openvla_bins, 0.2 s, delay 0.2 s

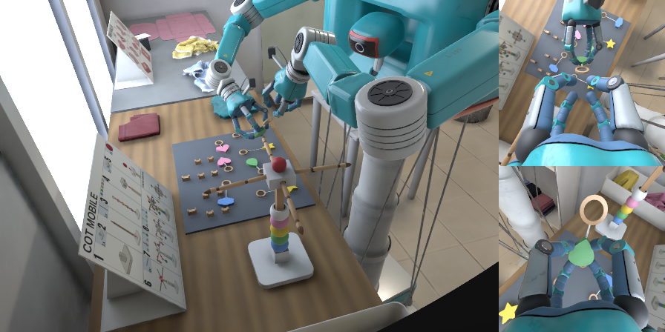R 27 -102 1036, 56 80 -19, -81 58 4, 33, tips 0 -23 122, 24 0 122, 0 24 122, -24 0 123. L 72 -153 920, -29 43 86, 13 -87 48, 24, tips 0 19 123, 19 0 123, 0 -18 123, -19 0 123. Base. Camera 771, -6 -78 -62

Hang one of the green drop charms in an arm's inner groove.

129 127 127 127 127 128 38 128 128 128 128 128 128 128 128 128 128 128 128 128 128 128 128 128 128 48 128 128 128 128 128 128 128 128 128 128 128 128 128 128 128
